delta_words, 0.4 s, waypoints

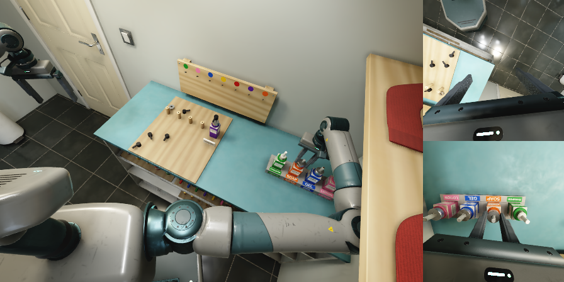R 449 758 411, 0 100 0, -84 0 55, 35. L -635 587 602, 0 100 0, -99 0 -11, 128. Base. Camera 894, 3 82 57, 100 -4 0

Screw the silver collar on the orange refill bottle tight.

R down 2 cw 59 close 6 L right 0 tipaway 0 B500500500
